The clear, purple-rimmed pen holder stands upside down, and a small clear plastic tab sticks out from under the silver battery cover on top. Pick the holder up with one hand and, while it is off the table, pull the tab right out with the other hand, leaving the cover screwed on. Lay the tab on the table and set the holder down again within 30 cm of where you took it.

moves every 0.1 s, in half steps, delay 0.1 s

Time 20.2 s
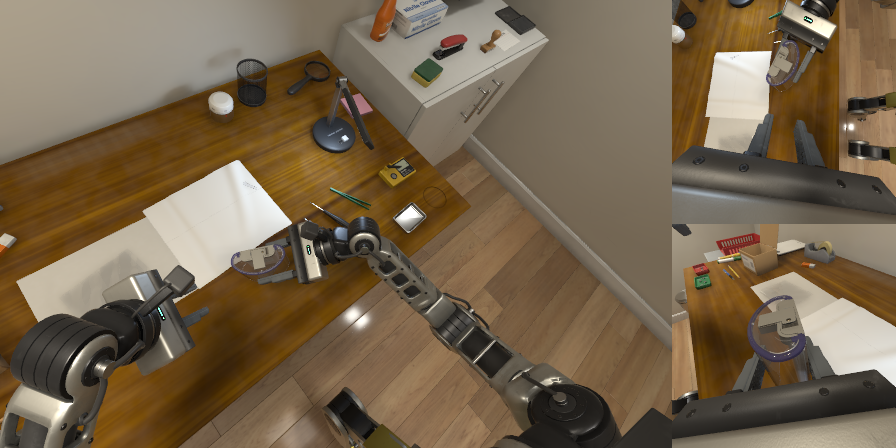C561 R497670308415550484474486596049e602673283 L476642284532582547555524420030e451634195

R497530504482512518500 L474486451
R496532502486510514500 L476488451
R498534500491506509500 L476488451
R500534500497502504500 L474488451
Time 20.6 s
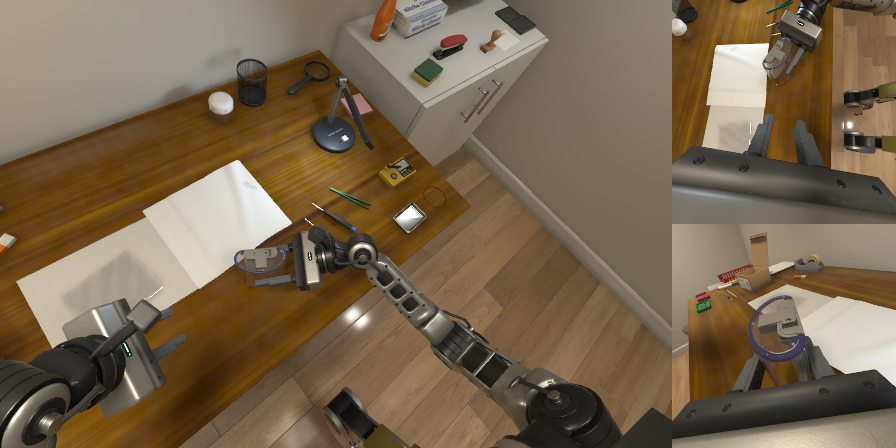C561 R496677309407534486485497599049e603678275 L470639273532582547555524420030e448633186

R500528500e496508484 L474488451
R500520500 L476490455
R500514500 L481490462
R500508500 L487494473
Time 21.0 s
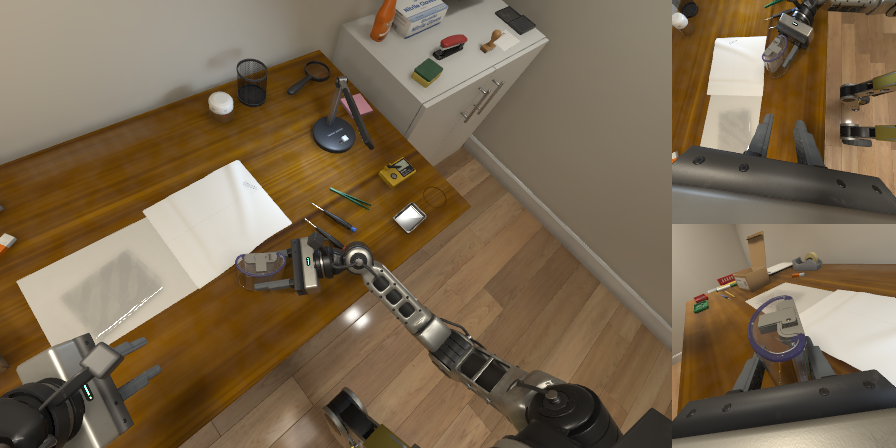C561 R496684309406531487486500599049e603679272 L464636261532582547555524420030e446632176

R500504498 L492498487
L498500496
hold
L500500500
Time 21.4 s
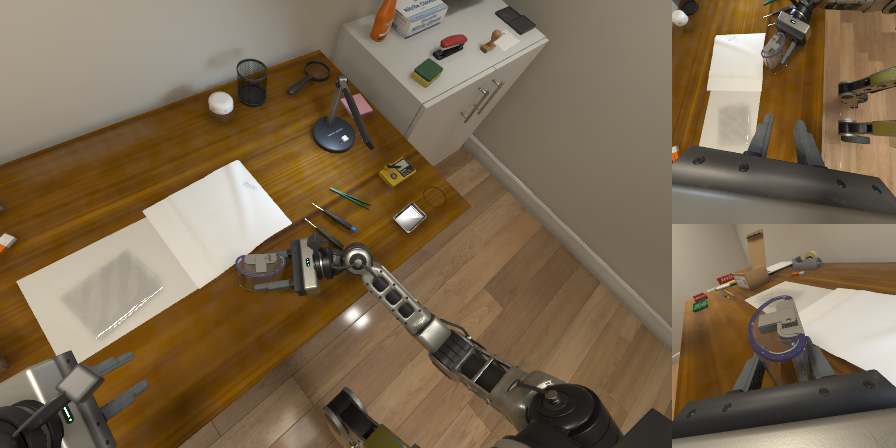C561 R496685309406531487486500599049e603679271 L462635257532583547555524420030e446631173

R500502500500500500531
hold
hold
hold
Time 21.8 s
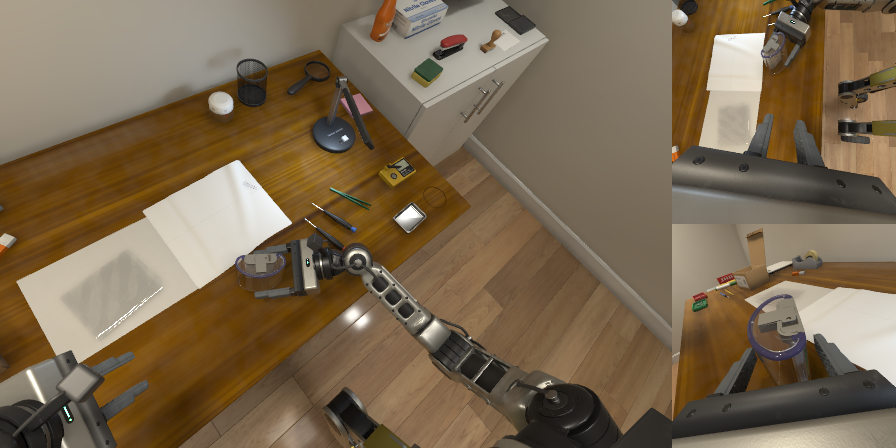C561 R496685309406531487486500599080e603679271 L462635257532583546555524420030e446631173

R506496501
R521486503
R539476505
R555466507
R562456512
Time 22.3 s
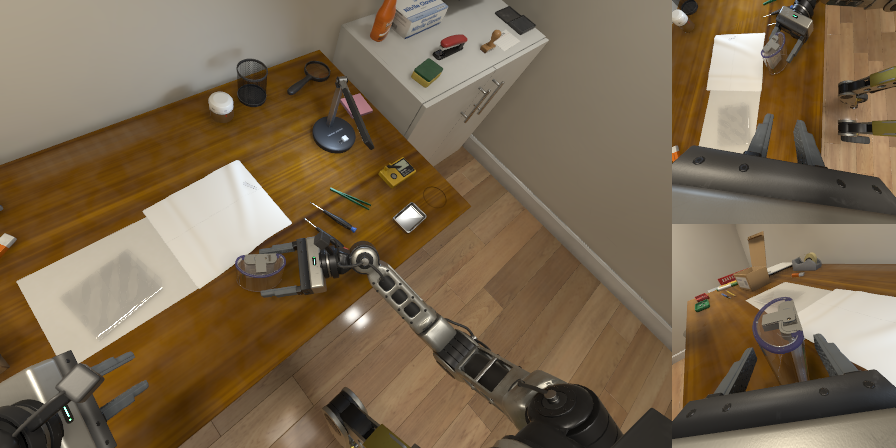C561 R500682310406531487486500599080e606679272 L462635257532583546555524420030e446631173

R563442518
R552434532500504498500
R528436559499512492500e503474542
R500444581497518488500
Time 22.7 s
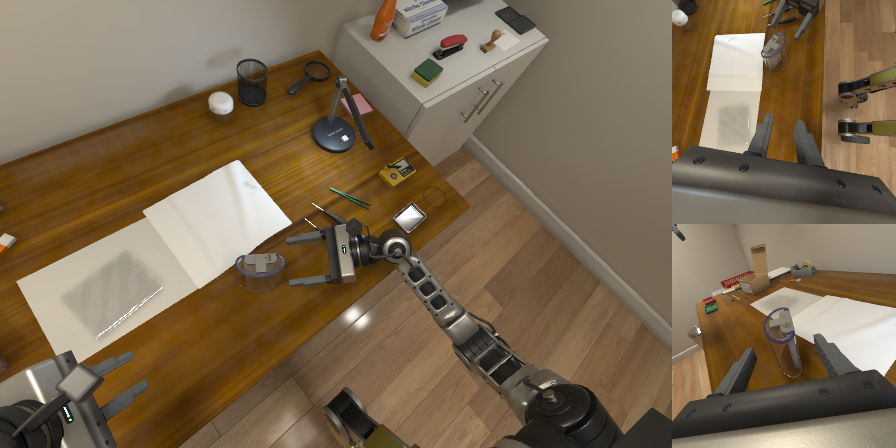C561 R513671314406532488488500599080e616676275 L462635257532583547555524420030e446631173

R482458595498522484500
R470470599497526480500
R462478598497528480500
R456484596497530480500e432458549
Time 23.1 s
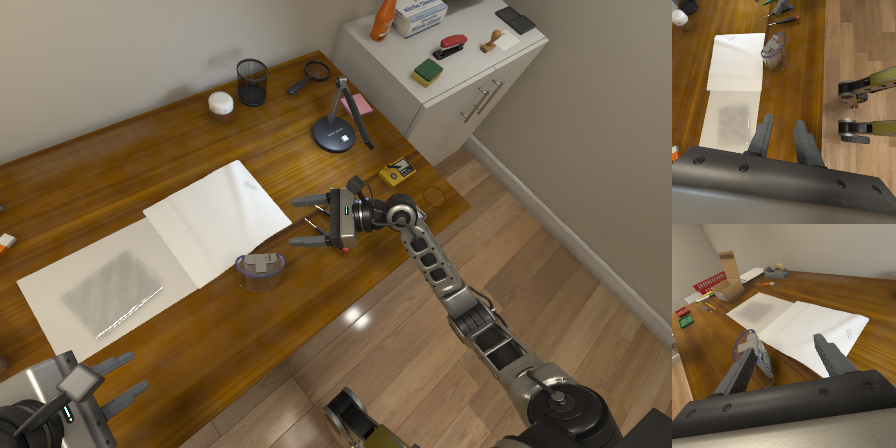C561 R512662331409540500501502600080e609668288 L462635257532583547555524420030e446631173

R452488595497530480500e423454544
R447492591497530480500e418446539
R445494588497528480500e413436533
R442496582500524482500
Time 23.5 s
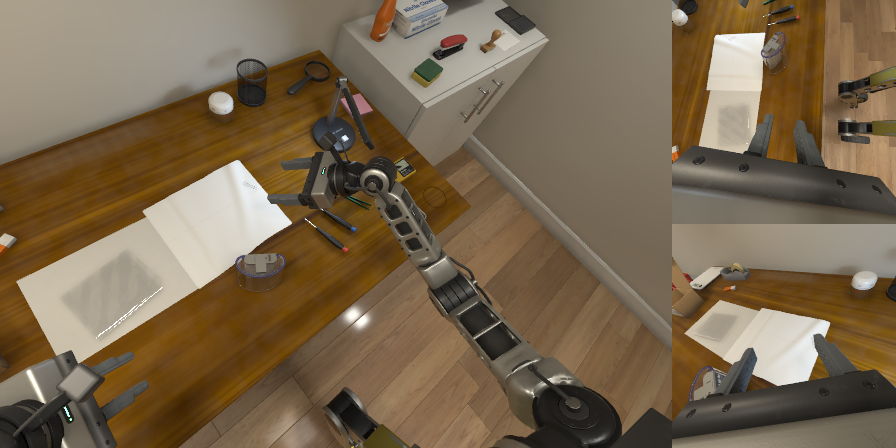C561 R500658354419555519525503597080e593657298 L462635257532583546555524420030e446631173

R444498570500520486500
R452500554499514490500
R461500539499508494500
R469502524
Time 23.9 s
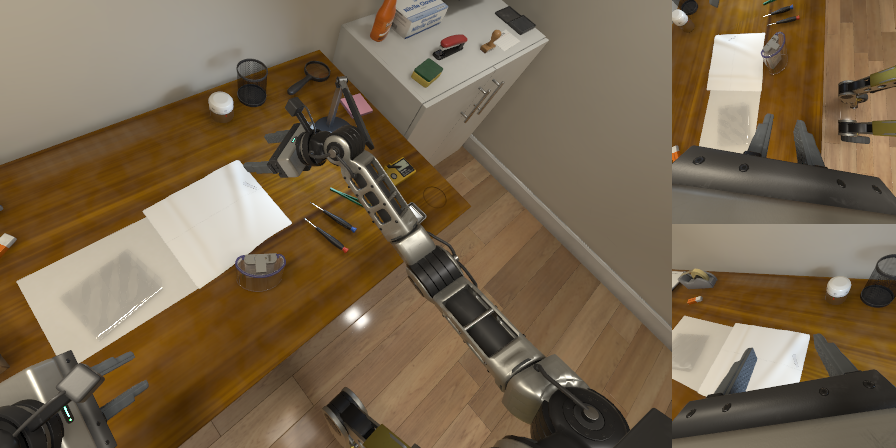C561 R489657369429564529539501592080e576642303 L462635257532583547555524420030e446631173

R483502510
R494502503502500500500
hold
hold
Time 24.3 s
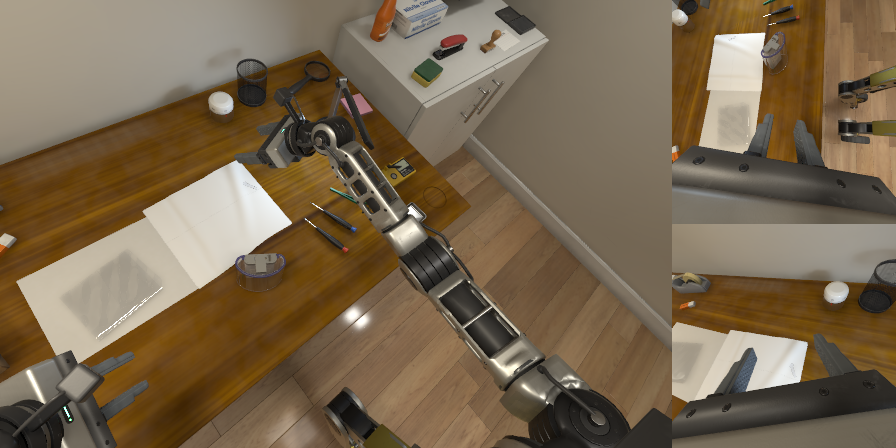C561 R485657373430565531540501591080e571636303 L462635257532583546555524420030e446631173

R500502498
hold
R500506500e500510498 L500506500e500510502
R500518500e498520498 L500518500e500522502
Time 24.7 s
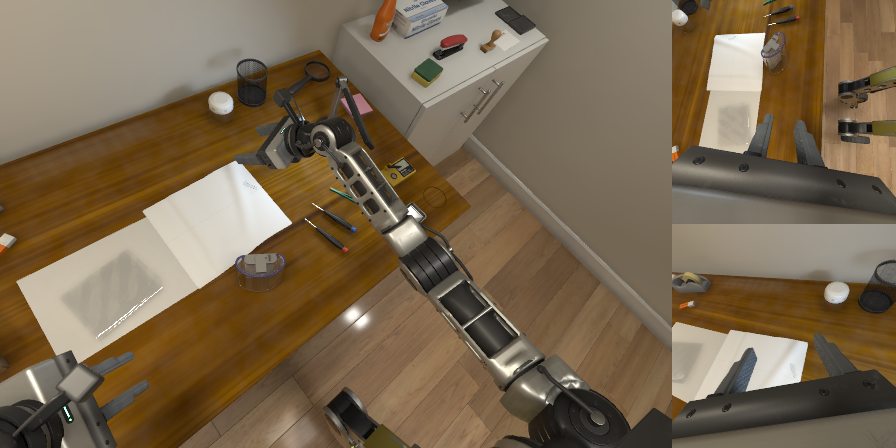C561 R485657373430564531540500591080e571637303 L462635257532583547555524420030e446631173

R500532500e500534500 L500532500e500536502
R500544500e502544500 L500544500e500544500
R500554500e502550500 L500554500e501550496
R500556500e500548498 L500556500e501550496
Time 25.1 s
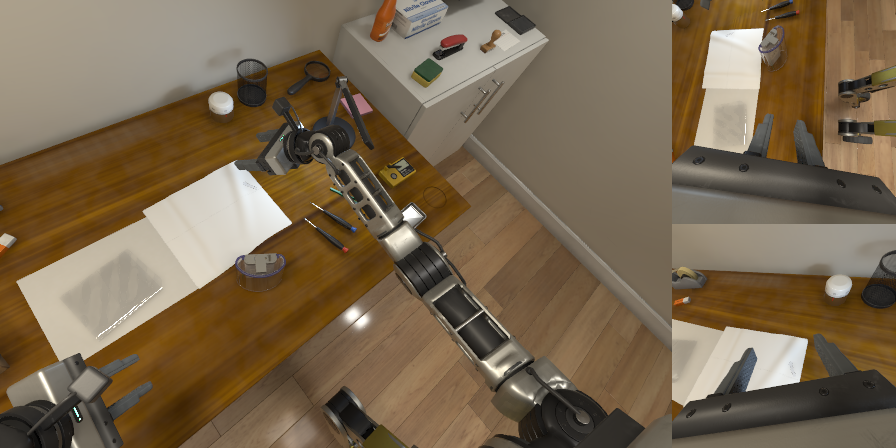C561 R485664373430564531540500592080e571643303 L462642257532583546555524420030e446638173

R500548502e500544498 L500548500e502544498
R500544500e500542500 L500542500e500542500
R500540500e500542500 L500540500e500542500
R500540500e500542500 L500540500e500542500
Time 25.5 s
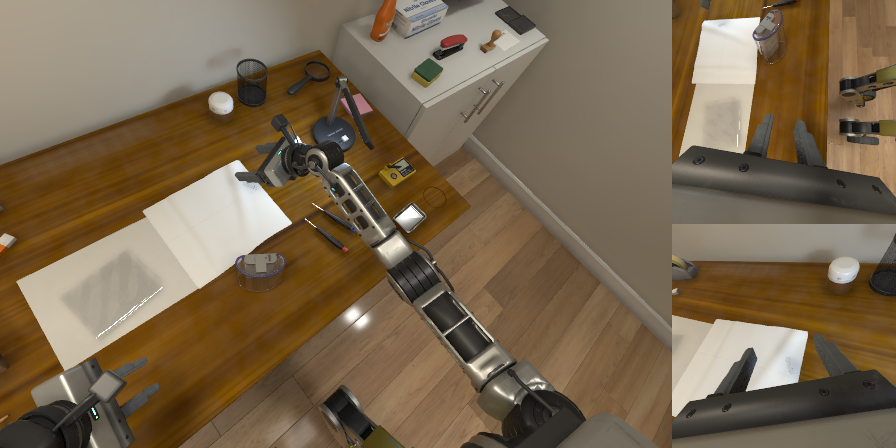C561 R485675373430564531540500592080e571653303 L462653257532583547555524420030e446648173

R500540500e500542500 L500540500e500542500
R500542500e500542500 L500540500e500542500
R500538500e500540500 L500536500e500540502
R500526500e500534502 L500526500e499534504
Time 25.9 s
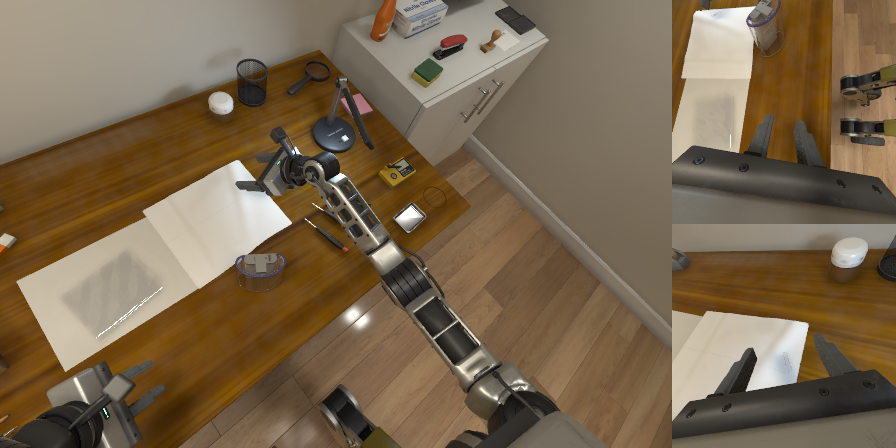C561 R485684373430564531540500592080e571662303 L462662257532583547555524420030e446658173

R500510500 L500512500
hold
hold
hold
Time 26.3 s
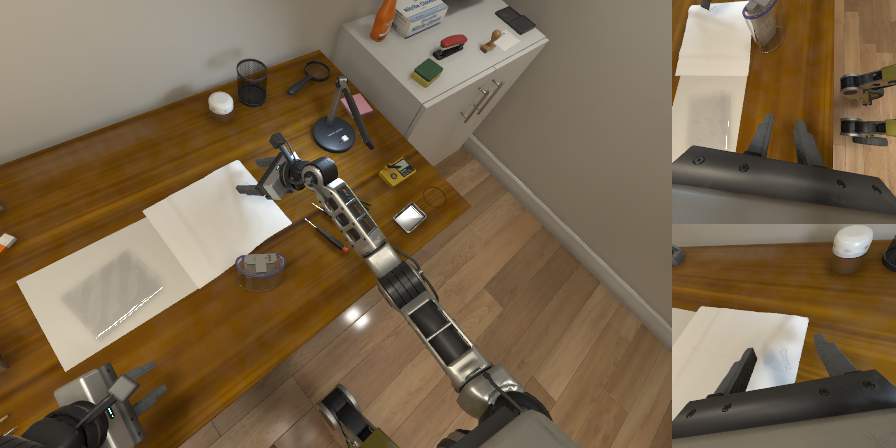C561 R485687373430564531540500592080e571667303 L462665257532583547555524420030e446662173

hold
R500506498500498500460
R498510496500498500460
R498516496500498500460
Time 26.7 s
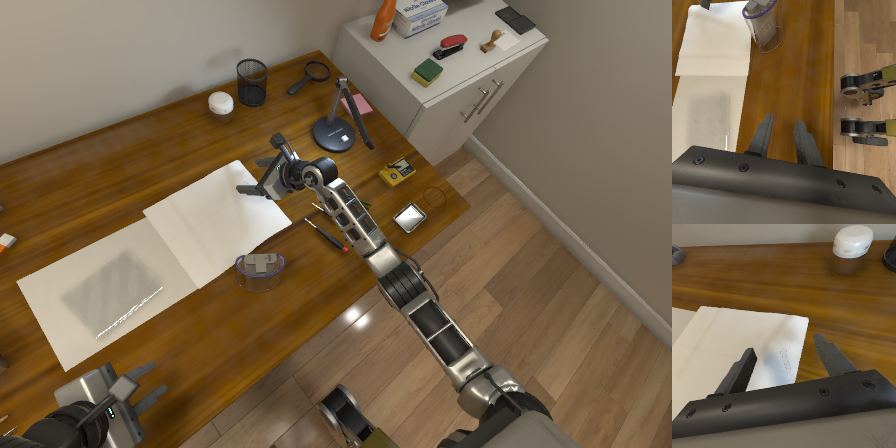C561 R485688372430564531540500592069e571667303 L462665257532583547555524420030e446662173

R497518494500496500476
R498520496500496500500
R498520498
R500516498
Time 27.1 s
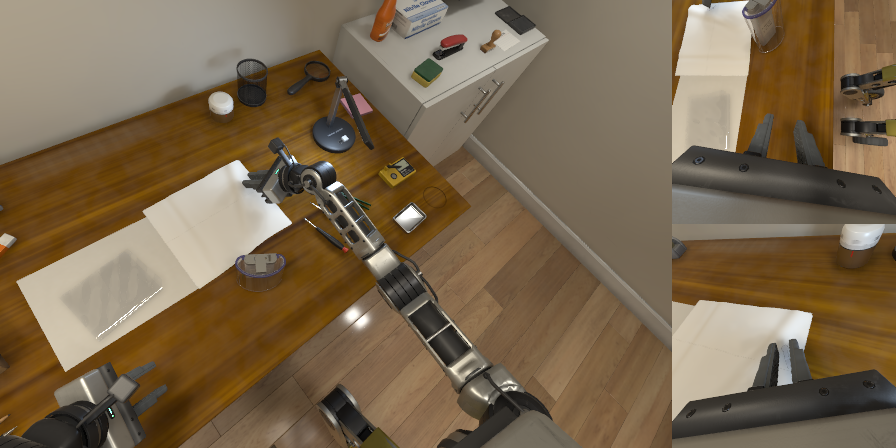C561 R485691372429564529538500593016e571668302 L462665257532583546555524420030e446662173

R500512500
R500508500
R500504500
hold
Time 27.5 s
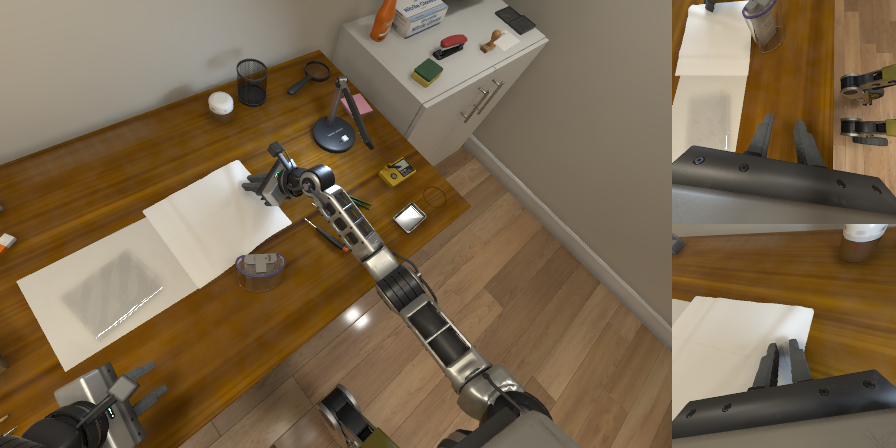C561 R484694371429564529538500593016e571669302 L462665257532583547555524420030e446662173

hold
R502506500500498500497
hold
R500506502500500500497
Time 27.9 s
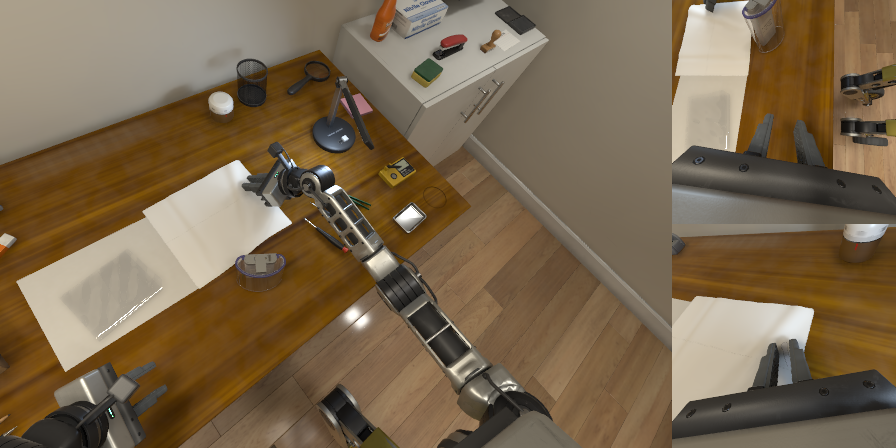C561 R484694371428564529537500593013e571669302 L462665257532583547555524420030e446662173

R500506502
R500506500500500498497
hold
R502506500498500498497
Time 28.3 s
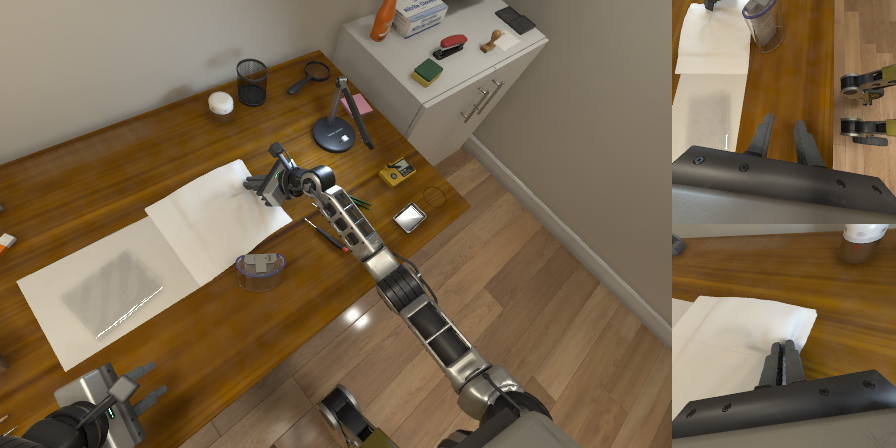C561 R484694371428563529537500593006e571669302 L462665257532583547555524420030e446662173

hold
hold
hold
hold
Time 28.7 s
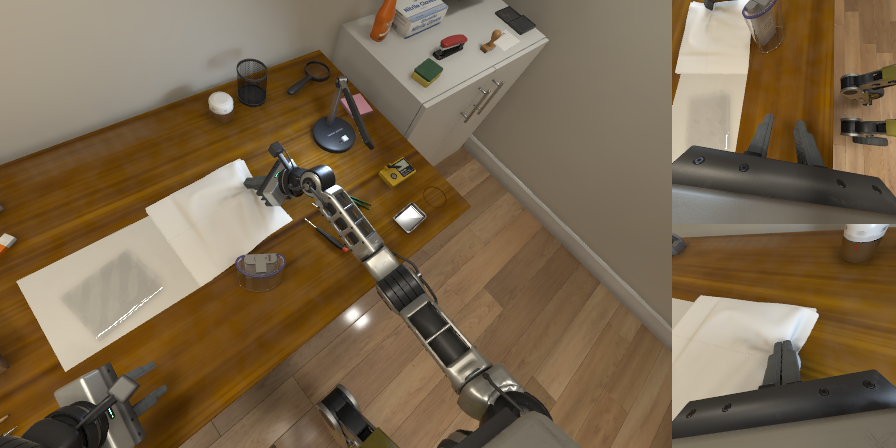C561 R484694371428564528537500593000e571669302 L462665257532583547555524420030e446662173

hold
hold
hold
hold
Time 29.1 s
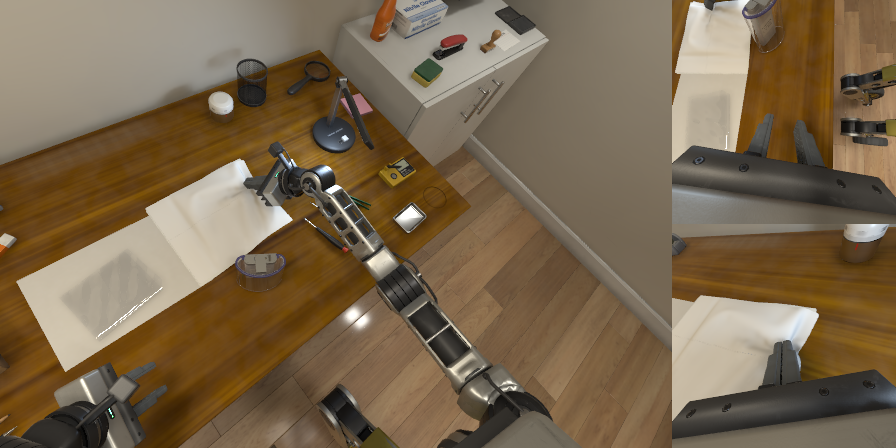C561 R484694371428564528537500593000e571669302 L462665257532583547555524420030e446662173

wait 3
R502502500
R502496500
R502490500
R502484500
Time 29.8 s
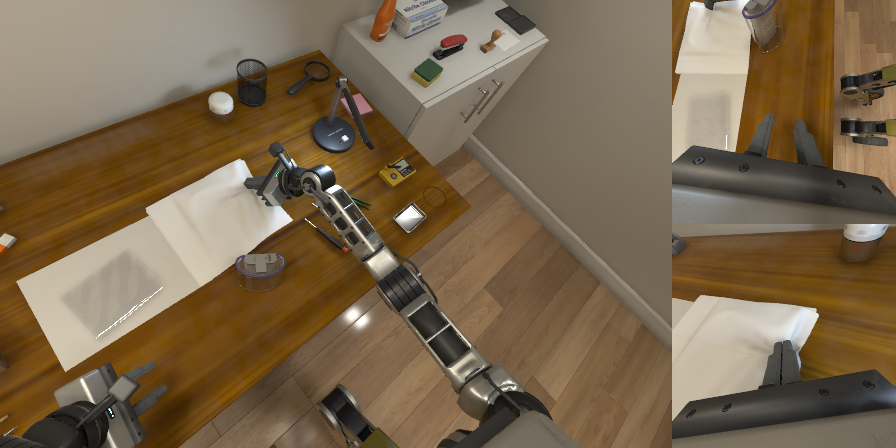C561 R485694371429564528537500593000e571669302 L462665257532583546555524420030e446662173

R502482500
R502486500
hold
hold
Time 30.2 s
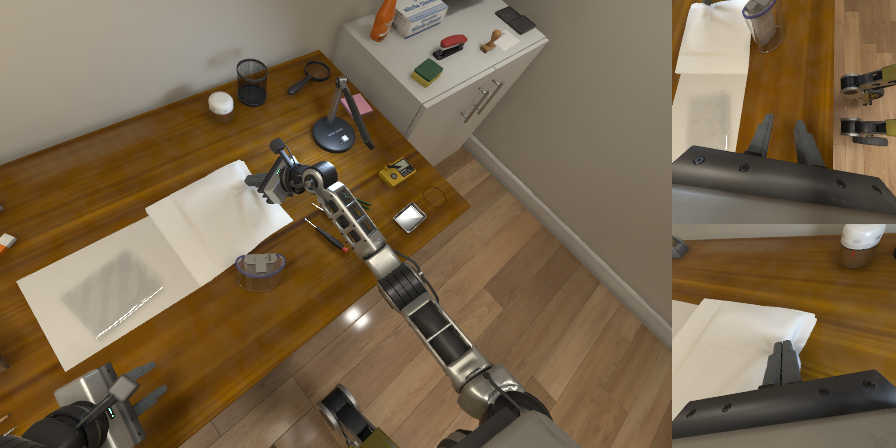C561 R485690371429564528537500593000e572668303 L462665257532583546555524420030e446662173

R500500498
hold
hold
R510494503500502500500
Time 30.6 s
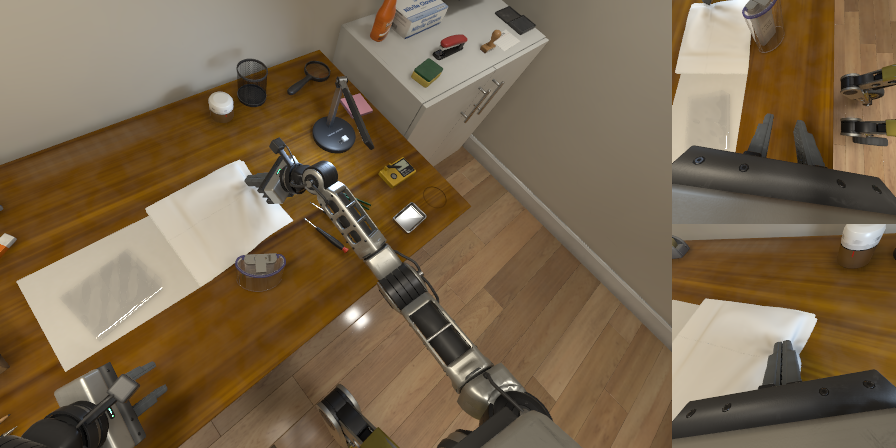C561 R485690371429564528537500593000e572668303 L462665257532583546555524420030e446662173

R523486505500504500500
R540488511500512498500
R554496515498522496500
R561506516497528494500
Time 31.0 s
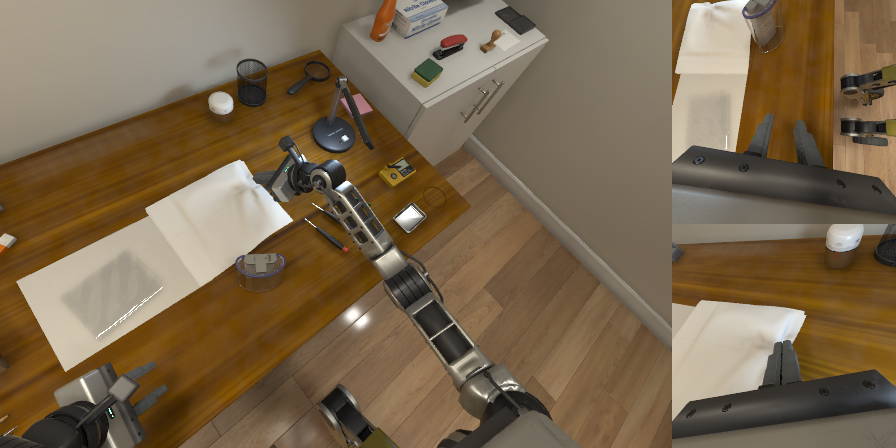C561 R492688373431565533543500590000e576670304 L462665257532583547555524420030e446662173

R558514515497528494500e532530496
R544522513498518496500
R530524510498510498500
R517520506
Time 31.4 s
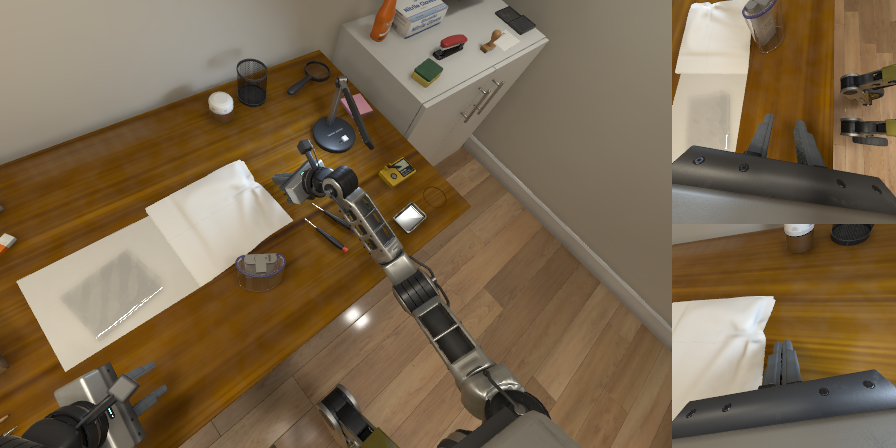C561 R503691376440568542557500582000e583676303 L462665257532583546555524420030e446662173

R506514501
R502508500
R500504500
hold
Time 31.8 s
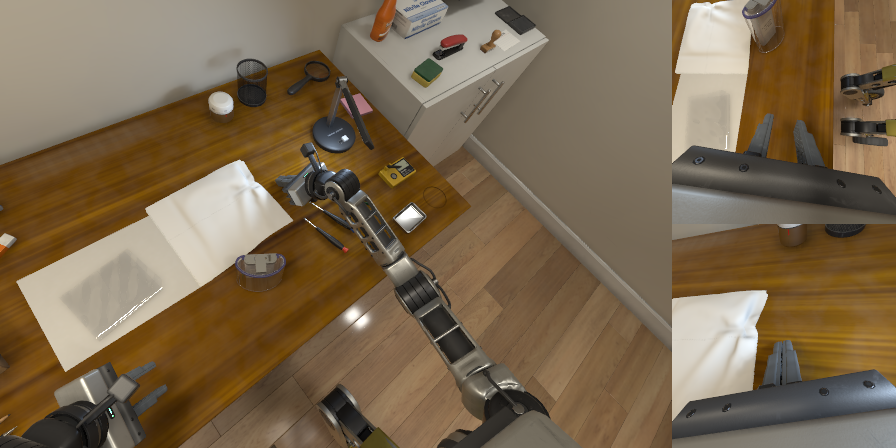C561 R504694376440568543558500581000e585678303 L462665257532583546555524420030e446662173

hold
hold
R500502500500500500530
hold
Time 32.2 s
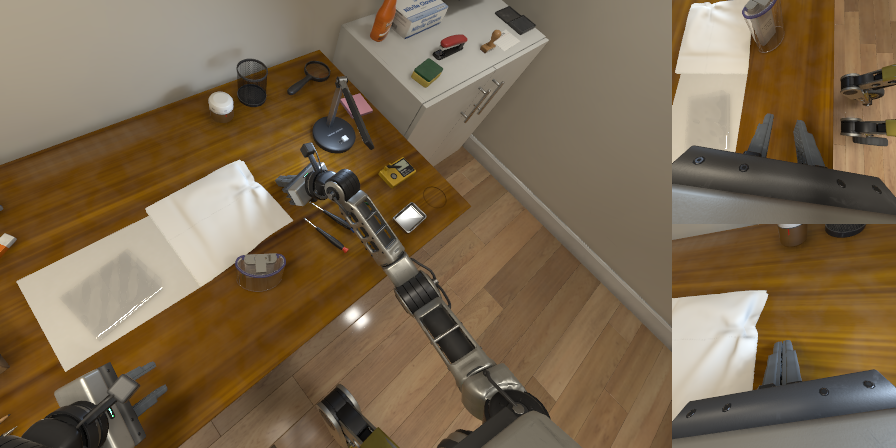C561 R504694376440568543558500581000e585678303 L462665257532583547555524420030e446662173

hold
hold
R500492500
R503480496
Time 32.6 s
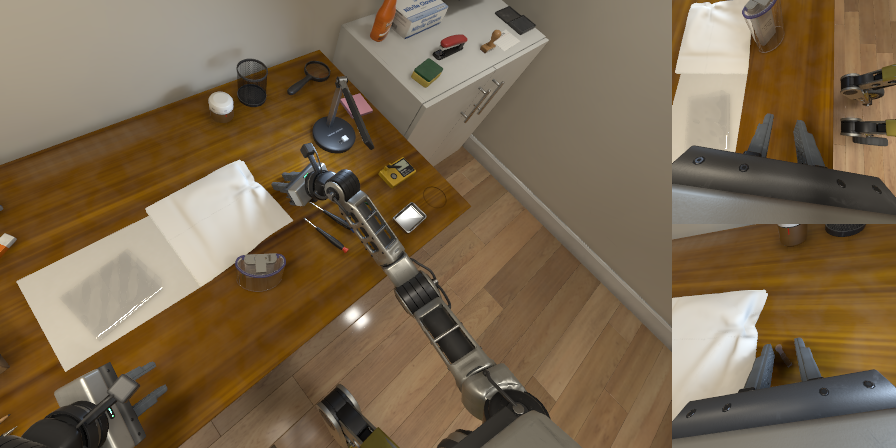C561 R504694376440568543558500581030e585678303 L462665257532583546555524420030e446662173

R507462491
R510446487
R510432481
R513424474
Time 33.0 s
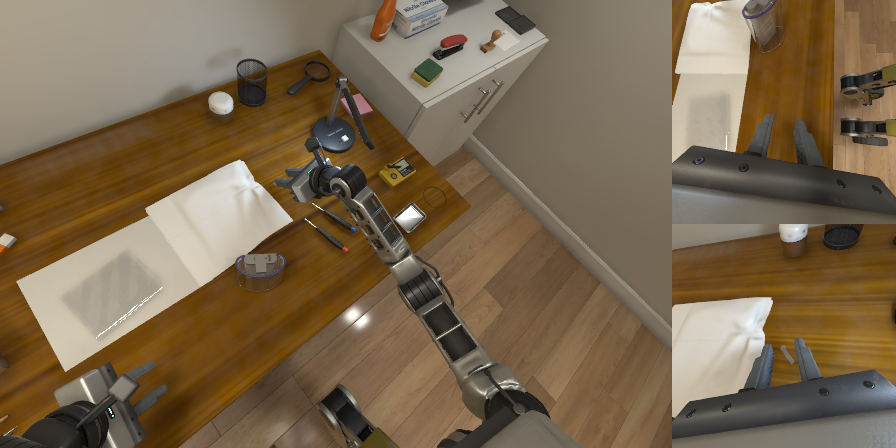C561 R506685374440568543558500581030e586677304 L462665257532583546555524420030e446662173

R515428474
R511438478e499486506
R508460487
R503484494
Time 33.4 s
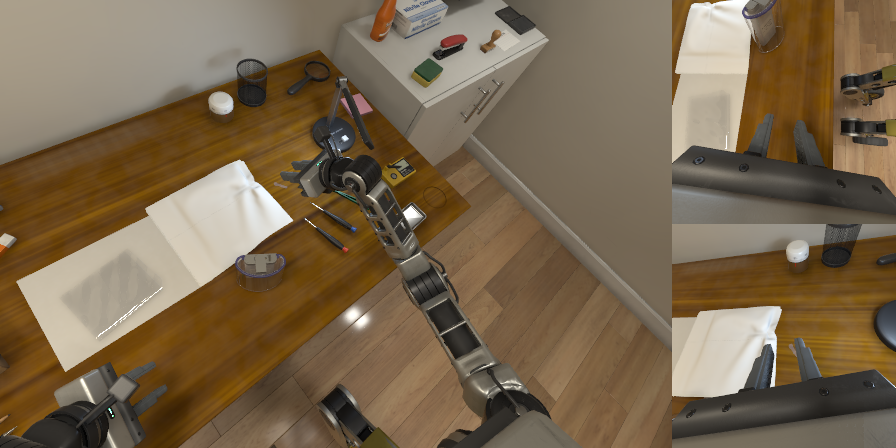C561 R508670369440568543558500581030e587673306 L462665257532583547555524420030e446662173

hold
hold
hold
hold
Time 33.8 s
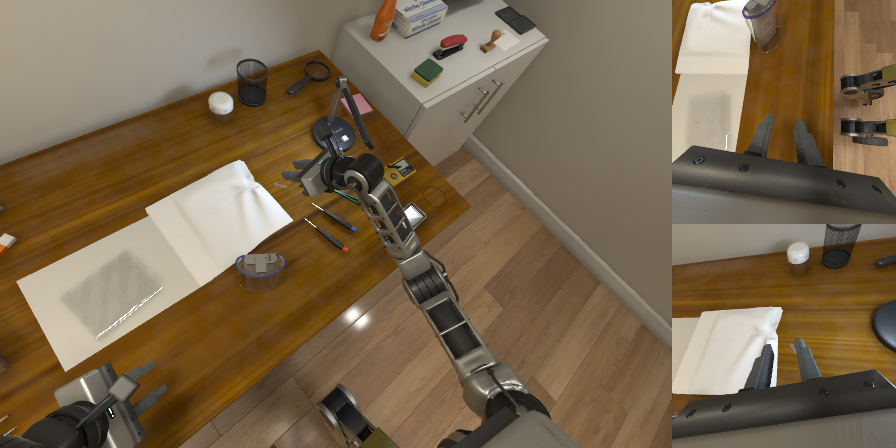C561 R509669368440568543558500581030e587673306 L462665257532583546555524420030e446662173

hold
hold
hold
hold
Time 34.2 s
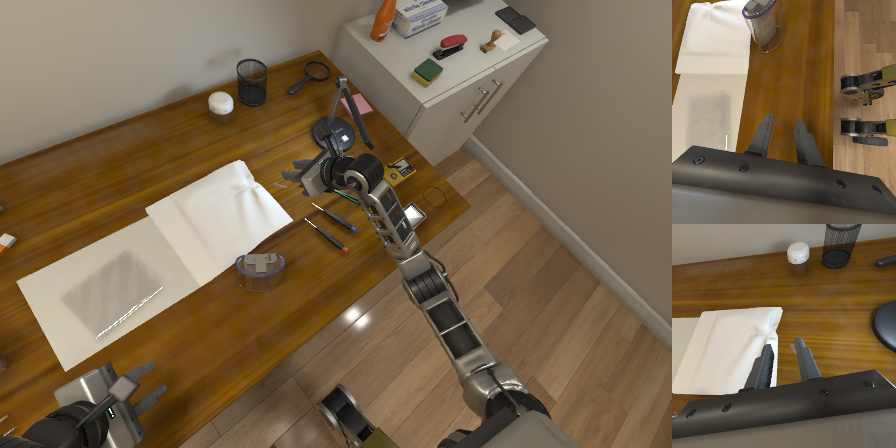C561 R509669368440568543558500581030e587673306 L462665257532583546555524420030e446662173

done
